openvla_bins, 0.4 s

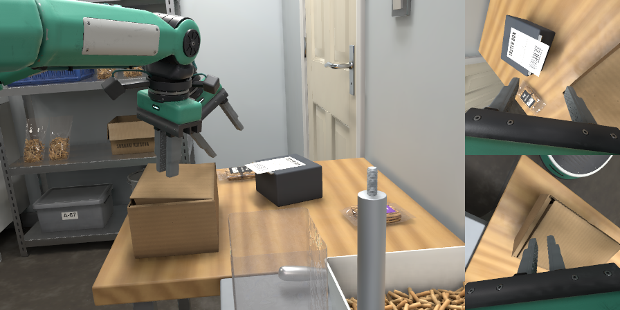R -108 19 753, -7 92 38, -70 -32 64, 16. L -18 -36 946, 53 69 49, -69 69 -24, 73. Base. Camera 1146, -7 -96 -26

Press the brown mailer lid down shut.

97 150 146 105 131 102 37 162 139 137 137 163 115 168 128 128 128
